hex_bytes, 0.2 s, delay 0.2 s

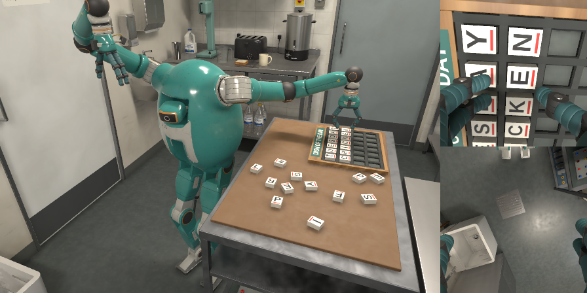R -393 292 1091, 0 100 0, 78 0 -62, 126, tips 0 -75 146, 12 74 147, -12 74 147. L 559 597 1310, 0 100 -2, 94 0 -35, 47, tips 0 33 145, 12 -32 147, -12 -32 146. Base. Camera 679, -1 47 88, 100 2 0

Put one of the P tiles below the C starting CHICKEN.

80080080080080080000080080080080080080080080080055675480C8008008009F3800800800800800800800800800800800800
